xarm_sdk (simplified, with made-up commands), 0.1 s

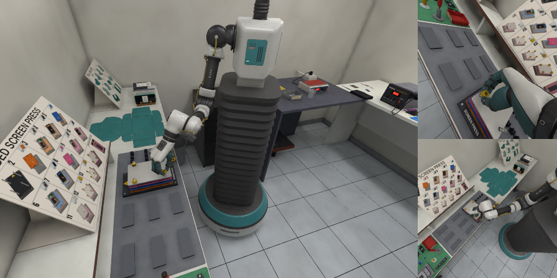R 486 -330 94, 0 0 -100, 84 -54 0, 10, tips 14 34 124, 24 59 125, 7 60 125, -10 43 56, -22 42 51. Base. Camera 1037 -66 702, -79 -11 -60, -16 99 3
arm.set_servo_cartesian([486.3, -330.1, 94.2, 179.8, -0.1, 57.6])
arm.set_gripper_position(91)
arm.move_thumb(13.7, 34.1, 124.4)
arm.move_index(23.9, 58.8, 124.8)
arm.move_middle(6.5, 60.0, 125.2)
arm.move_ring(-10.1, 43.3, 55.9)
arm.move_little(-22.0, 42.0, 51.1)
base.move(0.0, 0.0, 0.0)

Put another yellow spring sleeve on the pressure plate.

arm.set_servo_cartesian([486.3, -328.8, 81.7, 179.8, -0.1, 57.6])
arm.set_gripper_position(0)
arm.move_thumb(14.9, 47.0, 120.5)
arm.move_index(22.9, 53.9, 123.2)
arm.move_middle(6.1, 53.3, 122.6)
arm.move_ring(-10.2, 43.6, 55.6)
arm.move_little(-21.7, 42.0, 51.2)
